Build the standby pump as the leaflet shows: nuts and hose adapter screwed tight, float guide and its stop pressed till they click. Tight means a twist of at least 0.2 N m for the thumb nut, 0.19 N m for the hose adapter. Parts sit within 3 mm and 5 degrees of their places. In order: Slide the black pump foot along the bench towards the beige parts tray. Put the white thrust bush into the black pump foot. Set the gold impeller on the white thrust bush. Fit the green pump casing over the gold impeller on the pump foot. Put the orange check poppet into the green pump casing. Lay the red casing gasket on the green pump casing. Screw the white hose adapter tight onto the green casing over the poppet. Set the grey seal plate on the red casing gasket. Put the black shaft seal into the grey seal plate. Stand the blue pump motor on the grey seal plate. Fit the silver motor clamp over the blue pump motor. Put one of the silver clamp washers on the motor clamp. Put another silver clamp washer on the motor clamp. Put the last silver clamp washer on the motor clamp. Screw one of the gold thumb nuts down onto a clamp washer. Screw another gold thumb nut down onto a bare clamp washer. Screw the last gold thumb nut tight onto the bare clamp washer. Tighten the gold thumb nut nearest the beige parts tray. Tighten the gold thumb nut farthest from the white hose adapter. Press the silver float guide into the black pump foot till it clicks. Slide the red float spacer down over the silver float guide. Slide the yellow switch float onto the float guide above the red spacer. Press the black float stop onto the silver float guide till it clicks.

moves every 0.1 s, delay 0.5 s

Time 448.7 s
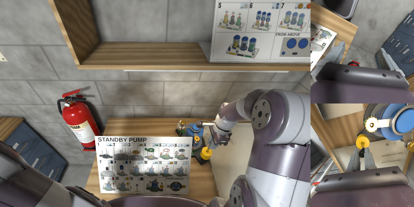C544 R568650330500600500503500600017e556543283 L405652279500600500404500472094e446541262

R500505501
R500506500
R500505500
R501505500
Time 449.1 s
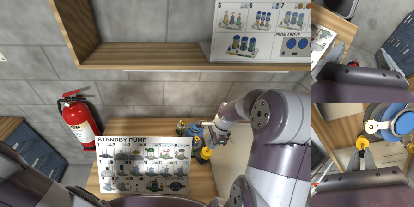C544 R568650330500600500503500600017e556543284 L405652279500600500404500472094e446541262

R501505499
R500505499
R500504499
R500502499
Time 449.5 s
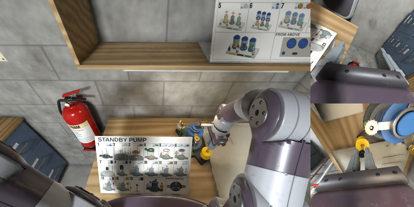C544 R568653330500600500503500600017e556544285 L405652279500600500404500472094e446541262

hold
hold
hold
R500500499
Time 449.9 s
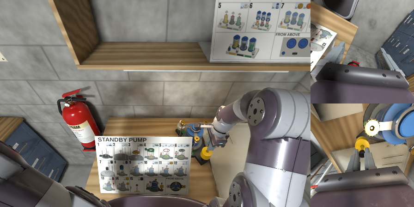C544 R568655330500600500503500600017e556545287 L405652279500600500404500472094e446541262

R500502499
R500503499
R500504499
R500505499
R500506499
R500507499
R500508499
R500508499
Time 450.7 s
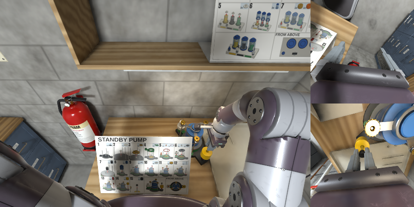C544 R568655331500600501503499600017e557545287 L405652279500600500404500472094e446541262

R500508499
R500508499
hold
hold
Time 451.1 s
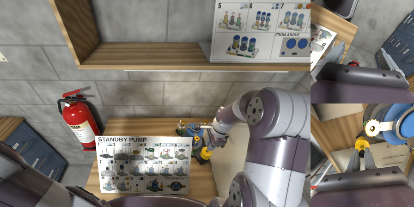C544 R568656331500600501503499600017e557545288 L405652279500600500404500472094e446541262

hold
R500503499
R500500499
R500497499
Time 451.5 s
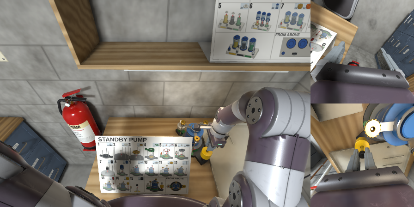C544 R568657331500600501503499600017e557546288 L405652279500600500404500472094e446541262

R500495499
R500494499
hold
hold
R500499498
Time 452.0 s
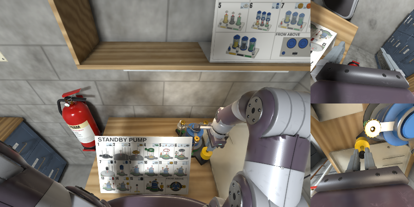C544 R568656330500600500503500600017e557546287 L405652278500600500404500472094e446541262

hold
hold
hold
R500499499
hold
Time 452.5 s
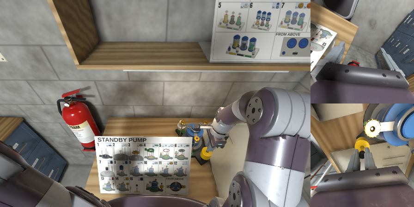C544 R568657330500600500503500600017e557546288 L405652279500600500404500472094e446541262

hold
hold
hold
hold
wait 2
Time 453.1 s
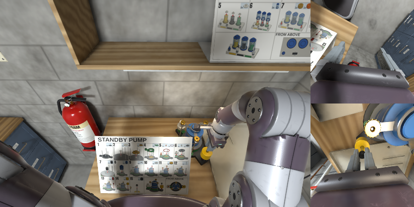C544 R568657331500600500503500600017e557546288 L405652279500600500404500472094e446541262

R500499499500500500513
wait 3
R500499500
R500492500
R500482499500500500530
R499475495
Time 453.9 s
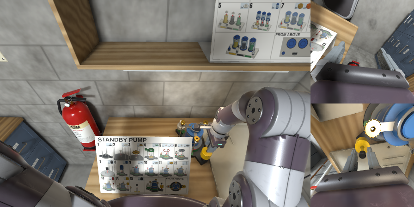C544 R568656331500600500503500600030e557546288 L405652279500600500404500472094e446541262

R498471491
R497470486
R496471482
R496478484
R497486488
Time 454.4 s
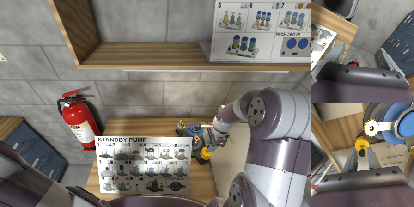C544 R568651330500600500503500600058e555543283 L405652279500600500404500472094e446541262

R499493494
hold
hold
hold
